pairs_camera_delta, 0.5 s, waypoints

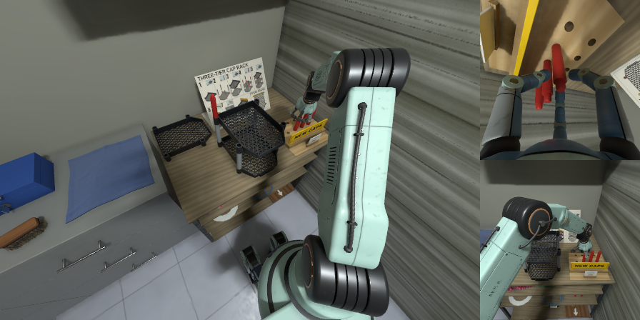R 322 -232 853, 9 25 96, -51 -82 27, 34, tips 0 -25 147, 21 12 147, -22 13 146. Base. Camera 691, 0 -57 -82

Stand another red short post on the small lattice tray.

position x=+0 y=+8 z=+10 rotation rx=+0.1 ry=+0.0 rz=+0.0 grip=-9 thumb thumb_x=+0 thumb_y=+7 thumb_z=+0 index index_x=-5 index_y=-3 index_z=+0 middle middle_x=+6 middle_y=-4 middle_z=+0
